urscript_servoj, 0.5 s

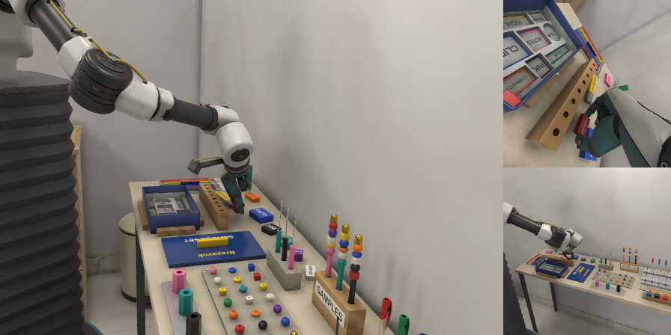R joints -12 59 80 98 -49 -93, 355 -526 39, 25 -18 -95, 52 86 -2, 21, tips 15 21 124, 15 71 125, 7 44 69, -10 40 61, -21 40 55. Torso joints 433. Base. Camera -504 -1279 494, 74 61 -29, 65 -76 5
servoj([-0.2021, 1.0248, 1.3876, 1.7024, -0.8591, -1.6236])
rq_move(199)
set_thumb([0.015, 0.021, 0.124])
set_index([0.015, 0.071, 0.125])
set_middle([0.007, 0.044, 0.069])
set_ring([-0.010, 0.040, 0.061])
set_little([-0.021, 0.040, 0.055])
set_torso([0.433])
set_base([0.000, 0.000, 0.0000])

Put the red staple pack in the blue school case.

servoj([-0.4003, 1.0116, 1.8040, 0.9119, -0.7305, -0.6043])
rq_move(238)
set_thumb([0.016, 0.032, 0.122])
set_index([0.016, 0.061, 0.123])
set_middle([0.007, 0.044, 0.064])
set_ring([-0.010, 0.041, 0.058])
set_little([-0.021, 0.041, 0.052])
